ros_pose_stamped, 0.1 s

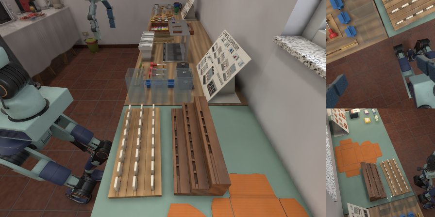R 323 274 366, 0 0 -100, 0 -100 0, 138. Base. Camera 669 -382 580, -12 72 -69, 99 15 -2
pose: {position: {x: 0.3225, y: 0.2745, z: 0.3661}, orientation: {x: 1.000, y: 0.000, z: 0.000, w: 0.001}}
gripper: {position: 0.1380}
base: {forward: 0.0000, left: 0.0000, turn_left: 0.000}

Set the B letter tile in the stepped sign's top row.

pose: {position: {x: 0.3224, y: 0.2744, z: 0.3662}, orientation: {x: 1.000, y: 0.000, z: 0.000, w: 0.000}}
base: {forward: 0.0223, left: -0.0311, turn_left: 0.023}
